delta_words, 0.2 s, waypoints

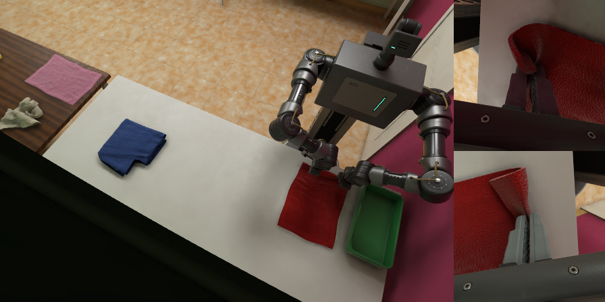R 475 1230 533, 13 95 28, 43 -31 85, 4. L 619 1244 464, 14 95 27, -42 31 -85, 8. Base. Camera 1272, 1 89 45, 100 -1 0

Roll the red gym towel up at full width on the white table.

R left 4 up 8 near 9 tipaway 8 tipright 4 close 4 L left 2 up 5 near 4 tipaway 9 tipright 4 close 3 B500500500
